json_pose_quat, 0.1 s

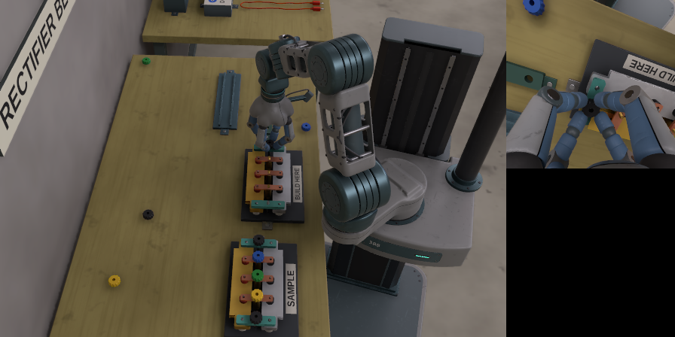R -52 -336 68, 1 -1 -100, 98 -19 1, 21, tips 0 -19 157, 20 0 157, 0 21 157, -20 0 158. Base. Camera 960 -83 1122, -64 -19 -75, -30 96 1
{"arm": {"position": [-0.052, -0.336, 0.068], "rotation": [0.005, 0.771, 0.637, 0.000], "gripper": 0.021, "thumb": [0.000, -0.019, 0.157], "index": [0.020, 0.000, 0.157], "middle": [0.000, 0.021, 0.157], "ring": [-0.020, 0.000, 0.158]}, "base": [0.000, 0.000, 0.000]}

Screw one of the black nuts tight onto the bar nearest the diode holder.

{"arm": {"rotation": [0.005, 0.902, 0.432, -0.001], "gripper": 0.007, "thumb": [0.000, -0.010, 0.153], "index": [0.007, 0.000, 0.150], "middle": [0.000, 0.006, 0.150], "ring": [-0.005, 0.000, 0.150]}}
